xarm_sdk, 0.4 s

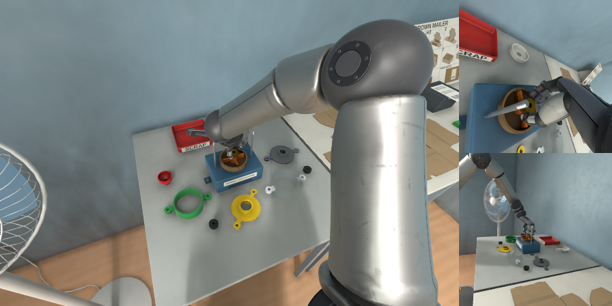R 528 -213 103, 0 0 -100, 64 -77 0, 33, tips 12 17 104, 20 62 105, 6 63 105, -8 33 55. Base. Head -22 48. Camera 124 -31 581, 62 -26 -74, -38 -92 0
arm.set_servo_cartesian([527.6, -213.0, 103.2, -179.9, 0.0, 40.0])
arm.set_gripper_position(350)
arm.move_thumb(12.4, 16.5, 104.4)
arm.move_index(20.5, 62.1, 105.3)
arm.move_middle(5.7, 62.5, 105.4)
arm.move_ring(-8.3, 33.5, 55.3)
base.move(0.0, 0.0, 0.0)
head.move(-22.4, 47.7)

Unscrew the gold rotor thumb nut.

arm.set_servo_cartesian([526.3, -211.0, 102.5, -180.0, -0.2, -23.9])
arm.set_gripper_position(353)
arm.move_thumb(12.5, 16.3, 104.4)
arm.move_index(20.4, 62.2, 105.3)
arm.move_ring(-8.4, 34.3, 54.5)
head.move(-22.2, 47.7)
